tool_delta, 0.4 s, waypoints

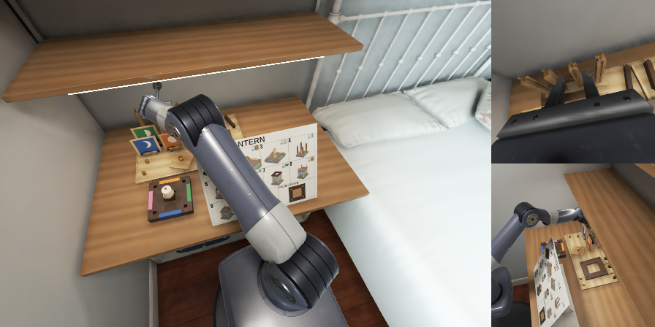R -358 566 717, -22 62 75, 96 0 28, 34. Base. Camera 735, 0 80 60, 100 0 0

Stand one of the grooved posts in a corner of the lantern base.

R503502551500500501500 B500500500
